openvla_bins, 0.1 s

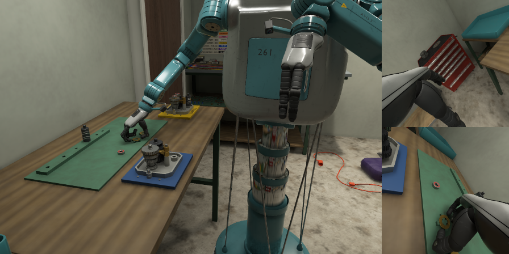R -233 59 1126, 2 93 37, -87 20 -46, 26, tips 17 19 106, 16 75 108, 7 44 74. L 197 -45 531, 2 93 37, 40 -34 85, 96, tips 15 12 123, 21 -106 124, 4 -106 125. Base. Camera 471, -2 -93 -37

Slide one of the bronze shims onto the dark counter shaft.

128 128 128 128 128 128 63 128 130 128 128 126 128 128 128 128 128 128 128 128 128 128 255 128 128 128 128 128 128 128 128 128 128 128 128
